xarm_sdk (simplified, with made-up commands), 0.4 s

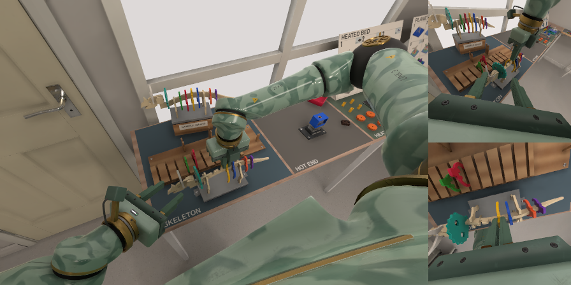R 363 -222 126, 0 0 -100, -9 -100 0, 5. L 322 -31 195, 45 -77 -45, -87 -50 0, 50. Base. Head -28 52. Camera 97 -36 643, 54 -29 -79, -48 -88 0
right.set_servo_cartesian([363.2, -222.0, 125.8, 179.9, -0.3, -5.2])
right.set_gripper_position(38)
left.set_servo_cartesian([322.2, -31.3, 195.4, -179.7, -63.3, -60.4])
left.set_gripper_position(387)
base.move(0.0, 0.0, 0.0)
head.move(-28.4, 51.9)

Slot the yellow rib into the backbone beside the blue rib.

right.set_servo_cartesian([363.6, -222.1, 125.4, 179.9, -0.2, -5.7])
right.set_gripper_position(154)
left.set_servo_cartesian([323.3, -31.6, 195.0, -179.8, -63.3, -60.3])
base.move(0.0, -0.1, 0.0)
